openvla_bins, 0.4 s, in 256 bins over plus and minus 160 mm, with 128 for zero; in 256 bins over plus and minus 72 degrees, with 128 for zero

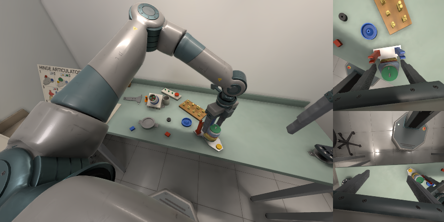R 419 71 293, 0 68 73, -90 -31 29, 128. L 234 82 572, 0 68 73, 91 -31 29, 83. Base. Head 25 47. Camera 562, 0 -68 -73

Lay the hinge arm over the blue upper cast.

128 128 128 128 128 128 255 112 89 102 128 133 133 107 128 128 128 128 128
